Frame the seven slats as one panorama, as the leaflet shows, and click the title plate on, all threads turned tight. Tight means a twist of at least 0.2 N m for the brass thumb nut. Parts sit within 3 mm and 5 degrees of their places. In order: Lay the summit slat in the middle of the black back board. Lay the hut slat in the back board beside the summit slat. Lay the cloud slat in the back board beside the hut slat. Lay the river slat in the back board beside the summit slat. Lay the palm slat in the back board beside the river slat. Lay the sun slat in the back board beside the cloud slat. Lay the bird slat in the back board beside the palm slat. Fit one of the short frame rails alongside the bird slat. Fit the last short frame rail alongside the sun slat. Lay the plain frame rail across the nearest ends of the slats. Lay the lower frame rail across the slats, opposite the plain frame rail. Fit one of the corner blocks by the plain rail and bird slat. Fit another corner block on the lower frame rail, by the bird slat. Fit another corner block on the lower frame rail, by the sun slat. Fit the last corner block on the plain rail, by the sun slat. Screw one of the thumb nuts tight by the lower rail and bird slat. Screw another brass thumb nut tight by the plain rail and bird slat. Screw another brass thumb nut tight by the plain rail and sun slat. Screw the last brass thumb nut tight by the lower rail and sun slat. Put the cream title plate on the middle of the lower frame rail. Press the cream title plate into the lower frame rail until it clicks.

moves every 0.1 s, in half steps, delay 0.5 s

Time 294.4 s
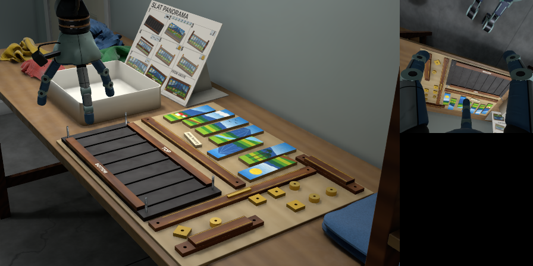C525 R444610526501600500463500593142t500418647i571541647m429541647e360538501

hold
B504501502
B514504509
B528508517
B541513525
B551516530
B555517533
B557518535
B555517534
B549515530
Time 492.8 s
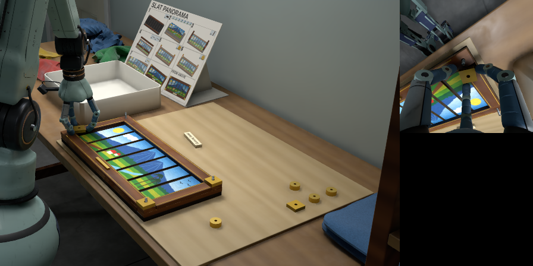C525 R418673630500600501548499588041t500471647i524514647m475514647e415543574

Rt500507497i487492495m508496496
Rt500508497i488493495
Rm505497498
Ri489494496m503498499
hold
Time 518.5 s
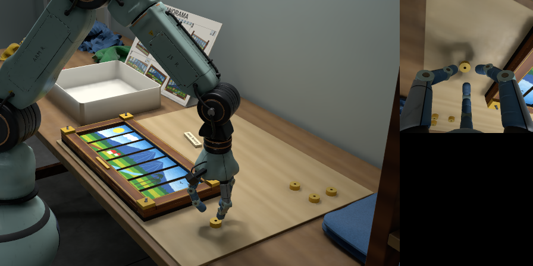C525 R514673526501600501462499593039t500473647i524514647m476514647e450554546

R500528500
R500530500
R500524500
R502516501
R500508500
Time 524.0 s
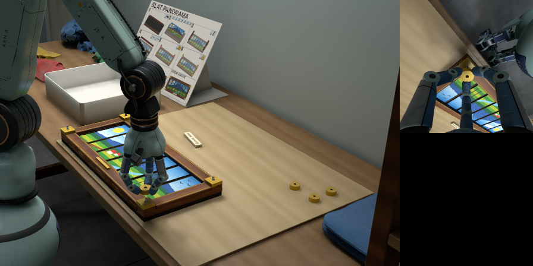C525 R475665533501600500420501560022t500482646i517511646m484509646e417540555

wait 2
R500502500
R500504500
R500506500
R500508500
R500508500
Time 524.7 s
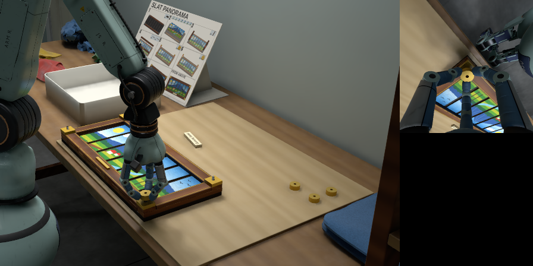C525 R475668533502600500421501561022t500482646i517511646m484509646e420540554

R500508500
hold
R500498500
hold
hold
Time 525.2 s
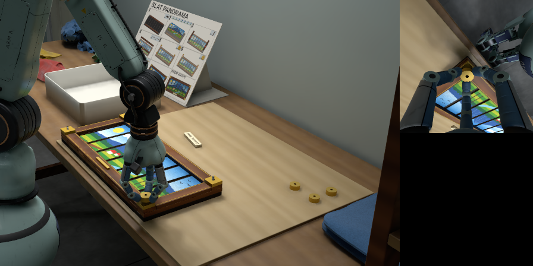C525 R475669533502600500421501561022t500482646i517511646m484509646e421541554

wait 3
R500500500500548500500t500508497i491494495m509495496
R500500500500598500500t500510495i487492493m512493494
R500500500502618501500t500511495
R498500499502618501500
R498500499502618501500
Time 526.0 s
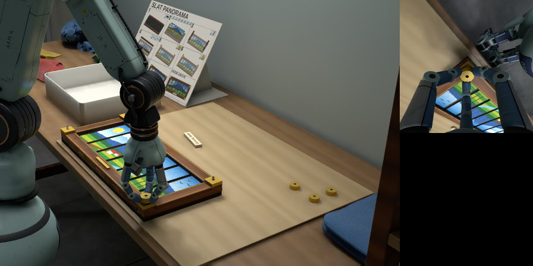C525 R476670533502600500421501561022t500482646i517511646m484509646e421541554

R498500499500620500500
R498500499500618500500
R500500500502618501500
R498500499502618501500
R498498499500618500500
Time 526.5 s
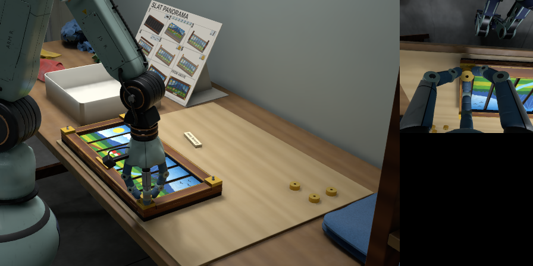C525 R475670532502600500499500600021t500482646i517510646m485509646e422541554

R499498502500620500500
R499500502503620499500
R500500500503618499500
R500498500500618500500i486494493m511491494
R499498502500618500500
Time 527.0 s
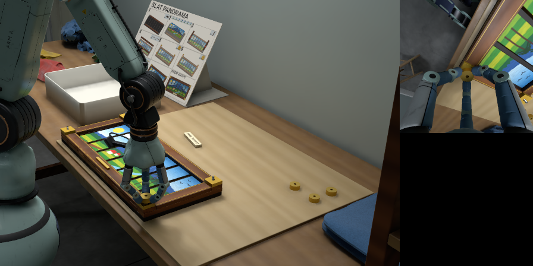C525 R475670532501600500589499545021t500483646i518510646m485510646e422541554

R499500502502618501500
R500500500502618501500
R500498500500618500500
R500498500500618500500
R500500500501618498500
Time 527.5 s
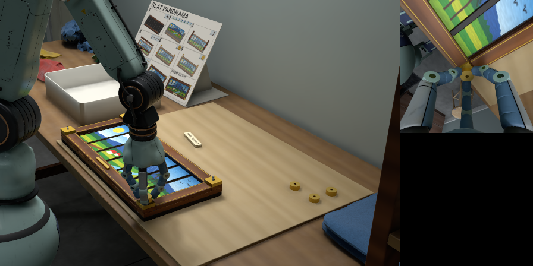C525 R475670532502600499580498440021t500483646i517510646m485509646e421541554

R500498500500620500500
R500498500502620501500
R500500500502618501500
R500498500500618500500
R500498500500620500500
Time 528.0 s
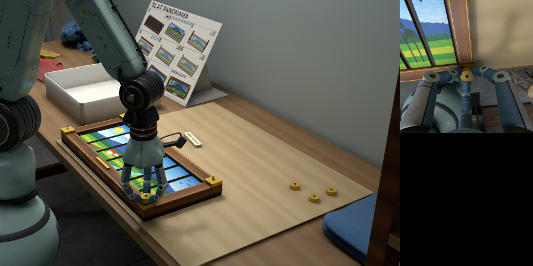C525 R475670533501600500482500402021t500482646i517510646m484509646e421541554

R500498500500614500500t500508497i490495495m509494496
R500498500500576500500t500503499i496498499m503498499
R498498499500526500500t500499500i501501500m499500500
R498500499500462500500t500497500i503502500m497501500
R498500499500408500500t500495500i504503500m496502500
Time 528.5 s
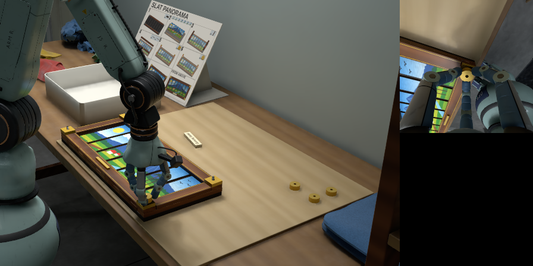C525 R475670533501600500404501472021t500482646i517510646m484509646e421541554

R500500500498384499500t500494499i505503500m495504500
R500500500498380499500i503501500
R500500500500382500500t500498500i501500500
R501500498500380500500m499501500
R501500498498380499500
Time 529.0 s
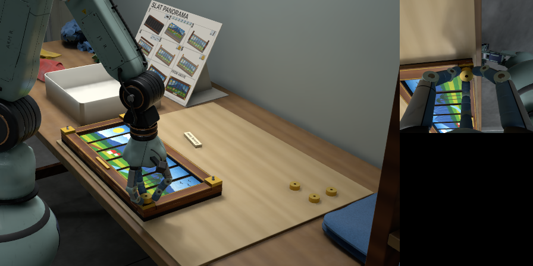C525 R475670533502600500400502495026t500479647i519511646m482509647e421541554

R500500500498380499500
R499500502500380500500
R500500500500380500500
R500500500498380499500
R500500500498380499500
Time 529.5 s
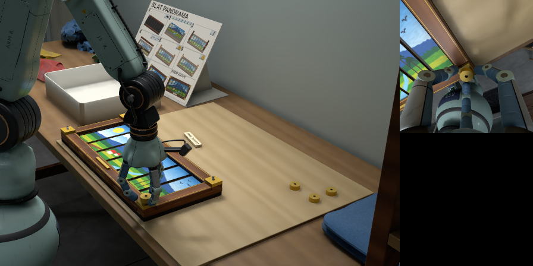C525 R475670532502600500461501408035t500475647i522513646m478513647e421541554

R500500500499380502500
R500500500499380502500
R500500500498380499500
R500500500498380499500
R500500500500380500500
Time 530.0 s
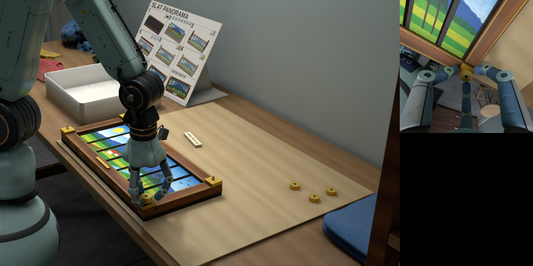C525 R475670533502600500566498425035t500475647i522513646m478513647e421541554

R500500500500382500500
R500500500498382499500
R500500500498380499500
R500500500499380502500
R500500500499378502500
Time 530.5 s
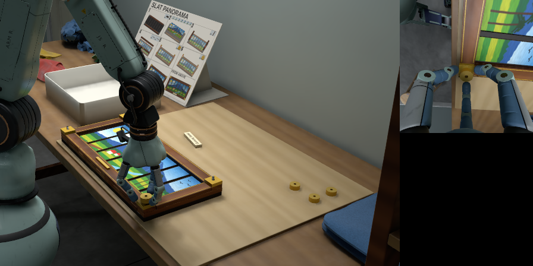C525 R475670533502600500596498527035t500475647i522513646m478513647e421541554

R500500500498382499500
R500500500499382497500t500505500i496498500m504497500
R500500500500380500500
R500500500500388500500t500505500m504497500
R500500500498430499500t500505500i496498500m505497500
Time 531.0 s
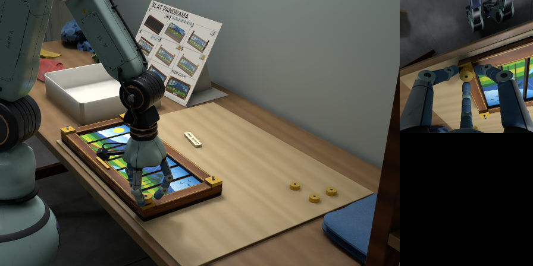C525 R475670533501600500517500598035t500475647i522513646m478513647e421541554

R500500500498474499500t500505500m505498500
Rt500501500i496498501m505498500
Rt500503498i498499499m503498498
R498500499500510500500t500507496i493495496m508495495
R498500499500550500500t500512495i488493493m513493493
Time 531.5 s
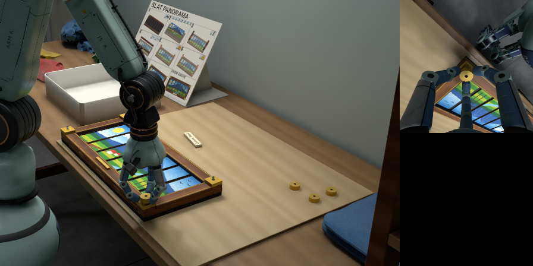C525 R475670533502600500424501565026t500479647i519511646m481510647e421541554

R500500500502594501500t500513495i487492493m515492492
R500500500502614501500t500512495i488494494
R498498499502618501500m513491493
R498498499500618500500
R498500499500620500500
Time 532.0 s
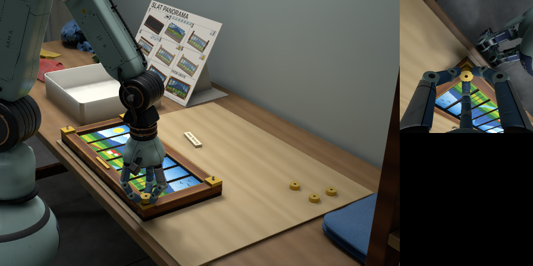C525 R475670532502600499425502566022t500481647i517509646m483509647e421541554

R498498499502618501500
R498498499502620501500
R499500502500620500500
R499498502500620500500i487493493m513490492
R500498500503618499500
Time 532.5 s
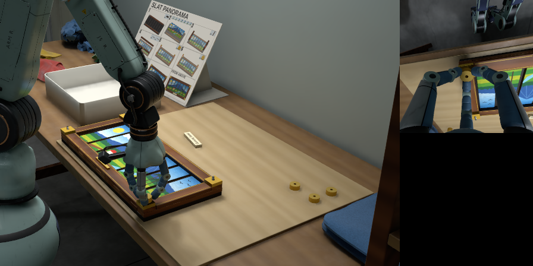C525 R475670532502600499521500598021t500482647i516509646m484510647e421541554

R500500500503620499500
R500498500500618500500
R500498500500618500500
R500498500502620501500
R500498500502620501500
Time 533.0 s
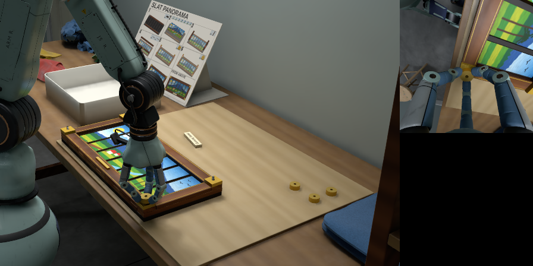C525 R475670532501600500597499524021t500482646i516510646m484510647e421541554

R500498500500618500500
R500498500501618498500
R500498500501620498500
R500498500500620500500
R500498500502618501500i486494493m512490493
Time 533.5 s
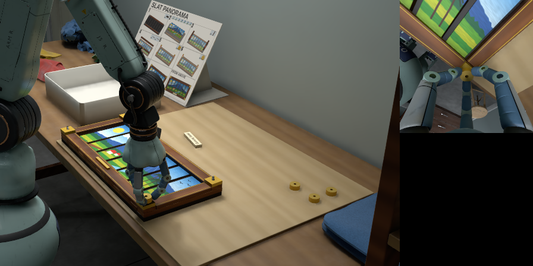C525 R475670533501600500565499424021t500482646i517510646m484510646e421541554

R500498500502618501500
R498498499500618500500
R498498499500618500500
R500498500500618500500
R500498500502612501500t500508496i490495495m509493495
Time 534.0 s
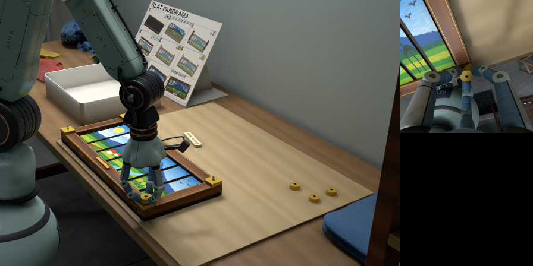C525 R475670533502600500460500408021t500482647i517509646m484510646e421541554

R498498499500576500500t500503499i497498499m503497499
R498498499500526500500t500499500i501501500m499501500
R499498502500462500500t500497500i503502500m498502500
R500500500500408500500t500495500i504503500m496503500
R500500500498386499500t500494499i506503500m495503499
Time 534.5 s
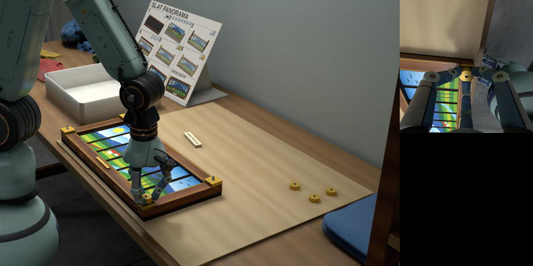C525 R475670533502600500400502494021t500482647i516510646m484509646e421541554

R498500499498382499500i504502501m496502500
R498500499500380500500t500498500i502501500m498501500
R500500500500380500500
R502500501498380499500
R500500500498382499500
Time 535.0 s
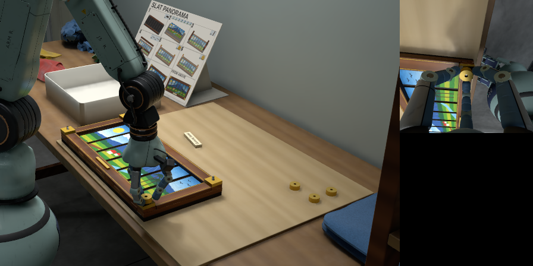C525 R475670532502600500404502473029t500477647i519512646m481511647e421541554

R500500500500380500500
R500500500500380500500
R500500500498380499500
R500500500498380499500
R500500500497380501500
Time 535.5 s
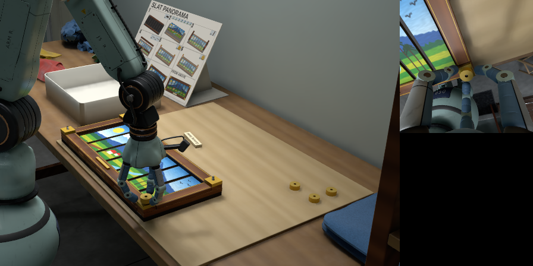C525 R475670533502600500482500402035t500474647i522513646m478513647e421541554

R500500500499382502500
R500500500500382500500
R500500500500380500500
R500500500498380499500
R500500500498380499500
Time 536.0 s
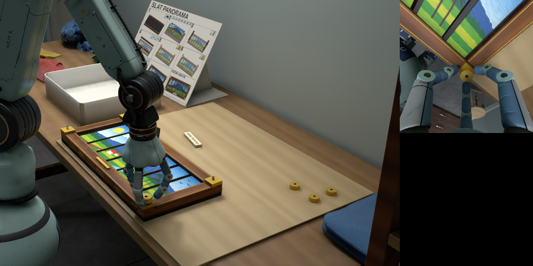C525 R475670533502600500581498442035t500474647i522513646m478513647e421541554

R500500500500380500500
R500500500500380500500
R500500500498380499500
R500500500498380499500
R500500500498380499500
